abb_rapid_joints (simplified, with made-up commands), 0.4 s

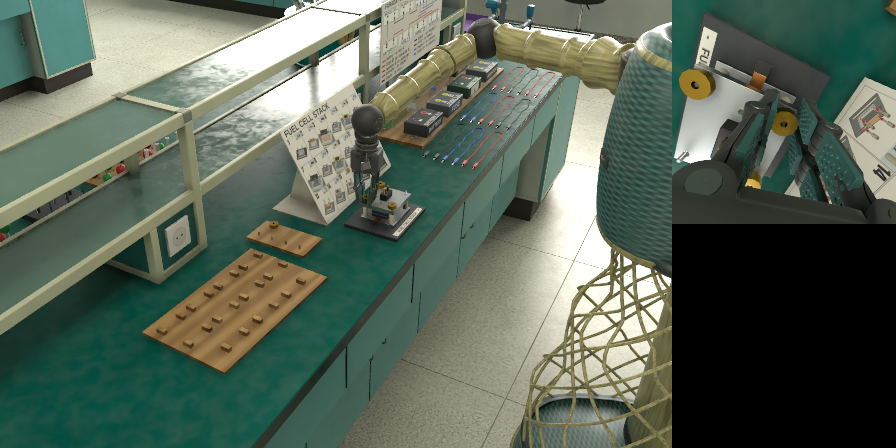R joints 85 51 79 100 84 76 156, 747 -273 921, 0 0 -100, 96 -27 0, 21. Torso joints 766. Base. Camera 674 1484 1934, 8 -84 -53, -100 -9 0
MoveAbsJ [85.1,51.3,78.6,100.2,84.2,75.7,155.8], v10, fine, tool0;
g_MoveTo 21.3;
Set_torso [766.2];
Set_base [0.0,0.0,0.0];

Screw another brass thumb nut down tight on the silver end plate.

MoveAbsJ [85.1,51.3,78.6,100.2,84.3,75.7,155.7], v10, fine, tool0;
g_MoveTo 36.3;
